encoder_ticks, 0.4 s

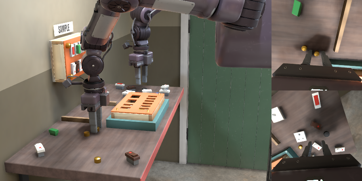R joints 112 51 -127 108 -67 7 -12, 455 -259 62, 0 0 -100, -40 -92 0, 33. L joints 104 29 -127 94 -58 10 -26, 500 162 15, 0 0 -100, 1 -100 0, 32. Torso joints 750. Base. Camera 98 1119 432, 26 -92 -28, -96 -26 -3
3324,2625,598,3277,1290,2129,1907,33,3227,2376,598,3115,1384,2159,1755,32,750,0,0,2048

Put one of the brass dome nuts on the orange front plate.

3324,2625,598,3276,1290,2129,1907,33,3227,2376,599,3115,1383,2160,1755,14,750,0,0,2048
